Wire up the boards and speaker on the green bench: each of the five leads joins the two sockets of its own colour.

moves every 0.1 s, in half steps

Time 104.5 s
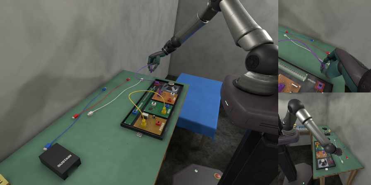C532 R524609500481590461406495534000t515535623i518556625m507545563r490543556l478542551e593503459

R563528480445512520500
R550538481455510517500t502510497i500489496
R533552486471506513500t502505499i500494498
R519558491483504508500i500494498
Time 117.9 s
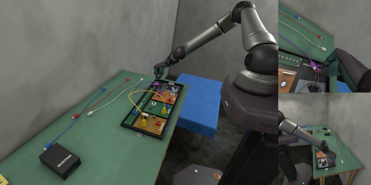C532 R536625500495600500421496561000t512538624i518548625m507544571r490541563l479539557e625516466

R501492501
R503484506t502501499i500505501m500500501
R508472520t502493500i499514502m500500502r500500502l500500501
R514466533t502486500i498523502m500500503l500500502
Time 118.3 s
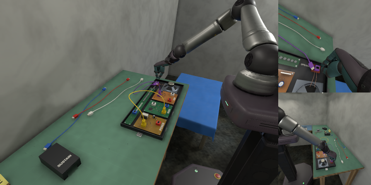C532 R536623502495600500421496561000t514535624i518554626m507544572r490540564l479539558e623513465

R517466542500500500500t501486500i497520500r500500502e386400453
R515466543t500492500i498511498e354400442
R512462546r500500501e364424444
R511466539t501500500e412458461
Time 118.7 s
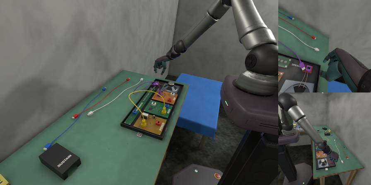C532 R538617510495600500421496561018t514524624i515570626m507544574r490540566l479539559e603498457

R513476529e453482478
R511486517e481492491
Re492498497
hold
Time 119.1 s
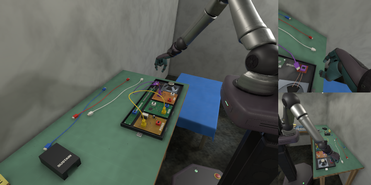C532 R540615513495600500421496561017t515524624i515570626m507544574r490540566l479539559e597495454

hold
R498498491503506497500t500501500
R494496484505512493500
R488492470509520486500
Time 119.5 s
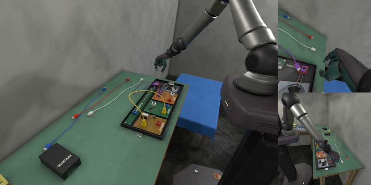C532 R539615512497600501422497563017t515525624i515570626m507544574r490540566l479539559e598495454

R483486458514528479500e549502509
R478480450517536474500e517498501
R471478442520544468500e458488484
R463484433521548467500
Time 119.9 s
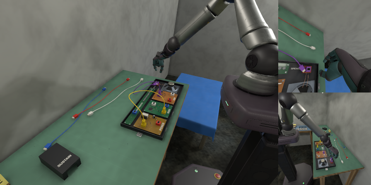C532 R536612504515598510439501579017t515525624i515570626m507544574r490540566l479539559e601494454

R462490426523550466500
R466506431521546467500
R473522441517538471500
R483544458512528478500
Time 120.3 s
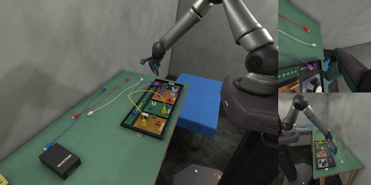C532 R531613494534593514460501592017t515525624i515570626m507544574r490540566l479539559e583496450

R491562476508516488500
R498560489
R502548496
R500528497
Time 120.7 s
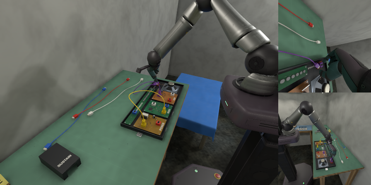C532 R530623491540591514467500594017t515525624i515570626m507544574r490540566l479539559e574504451

hold
hold
R501500499
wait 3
R501502499510502493500
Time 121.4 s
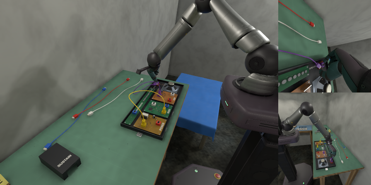C532 R530625491540591515466500594017t515525624i515570626m507544574r490540566l479539559e573505452

R499508499523504487500
R494516497541504476500e420556478
R493524498551506470500
R493530498551506470500
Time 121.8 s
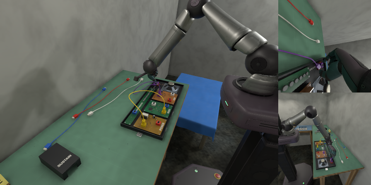C532 R529627491550581530468485594017t515525624i515570626m507544574r490540566l479539559e562513449

R494532500544504473500
R499530499529502484500
R501526499
R501516499
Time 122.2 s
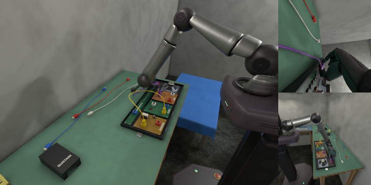C532 R529632492560567544467471590017t515525624i515570626m507544574r490540566l479539559e551525444

R501508499
hold
hold
hold
Rt500504500i499496500
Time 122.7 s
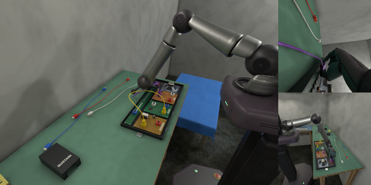C532 R529633492560567544467470590016t515525624i515570626m507544574r490540566l479539559e550526444

hold
Ri500496500
Rt500503500i501495500
Rt500503500i501495500
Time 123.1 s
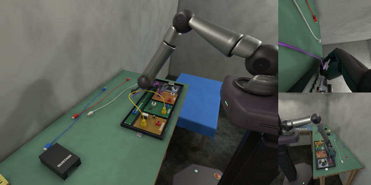C532 R529633492560567544467470590010t515529624i515565626m507544574r490540566l479539559e550526444

Ri500495500
Rt500503500i500495500
Rt500503500i500495500
Rt500501500i500497499
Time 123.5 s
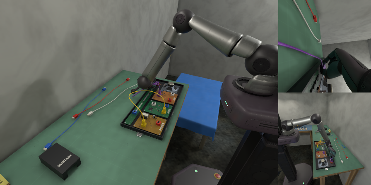C532 R529633492560567544467470590005t515532624i515560626m507544574r490540566l479539559e550526444

Rt501507498i502491497m500500498r500500498l500500499
Rt502514495i503485494m500500497r500500497l501500497
Rt502517494i503484493m500500497
R501494499i503483494m500500497r500500497l501501497
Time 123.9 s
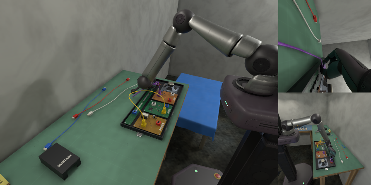C532 R529633492560567544467470590003t515533624i516558625m507544571r490540563l479539557e550526444

R501484499m500500497r500500497
R501468499i502483494m500500497l500500498
R503450500m500500497r500500497l500500498
R503450500
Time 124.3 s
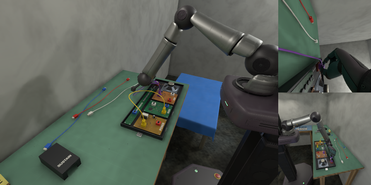C532 R529627492560567544467470590003t515533624i517559626m507544567r490540560l479540554e551522444

R503464500t503516495m500500497r500501497l500501498
R501484499
Rm500500497r500501498l500501498
hold
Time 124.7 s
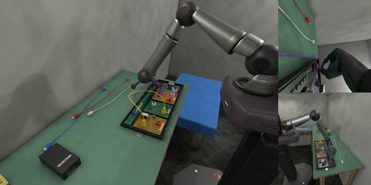C532 R529624492560567544467470590003t515533624i516558626m507544564r490541557l478541552e553519443

hold
Rm500501499r499501499l500501499
hold
R503500500
hold
hold
R503498500
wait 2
R503484500497504506500t504513496i502486495r500501500
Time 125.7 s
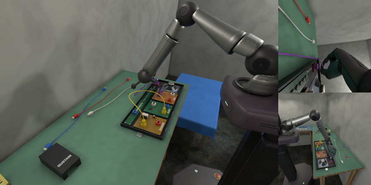C532 R529624492560567544467470590004t515533624i516558626m507545563r490542556l478542551e553519443

R503468503494506514500t503512497i501487496
R507446507488512528500t502510497i501489496
R509434510484516542500
R512436513482520554500t501509497i501490496
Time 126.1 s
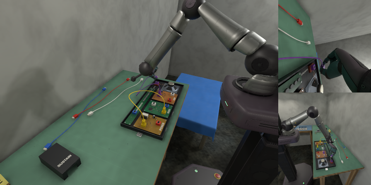C532 R529617493552577536477472593004t516532624i516559626m507545563r490543556l478542551e560509445

R512446513482522560500t501509498i501491497
R515458513482524563500e591442519
R514464512485524563500t501509498e590450518
R515470513486524565500
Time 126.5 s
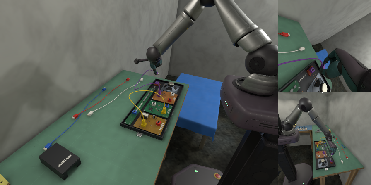C532 R530610495524595522500477597005t516532624i516559625m507545563r490543556l478542551e576498448

R514476512487524566500i501492497
R515486511492524565500
R515496511497522565500
R517506509503522565500
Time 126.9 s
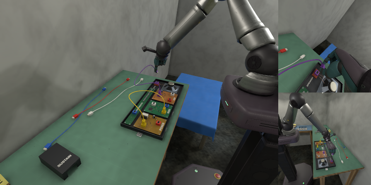C532 R531607497488598516521486597005t516532624i516559625m507545563r490543556l478542551e588492449

R517514509507524567500e553518530
R517518509509524565500e555534542
R515522508509524565500e557550550
R512528508508520558500
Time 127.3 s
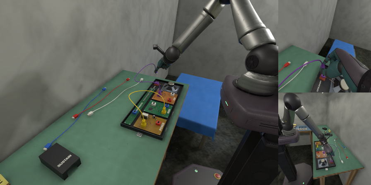C532 R532610499455586524538493592004t516532624i516559625m507545563r490543556l478542551e597497455

R510536505507518548500
R506548503504512534500
R503556500
R501550499
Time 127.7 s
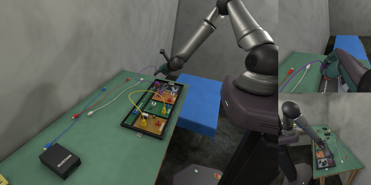C532 R533618500439573531546501589004t516532624i516559625m507545563r490543556l478542551e602509463

R503536497t500508498
R503520497501500501500
hold
hold
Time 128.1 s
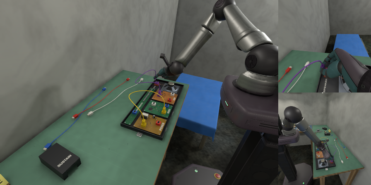C532 R533623500438572531546501589005t516532624i516559625m507545563r490543556l478542551e601514466

R501498499
hold
hold
hold
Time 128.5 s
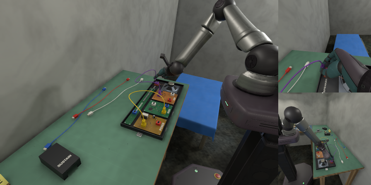C532 R533623500438572531546501589005t516532624i516559625m507545563r490543556l478542551e601514466

R501512499503496500500i501493498
R501524499506492497500t500507498l501500501
R500522500498492483500m500500501r500500501l501499501
R497508500490496466500t500506498i501494498e461470481
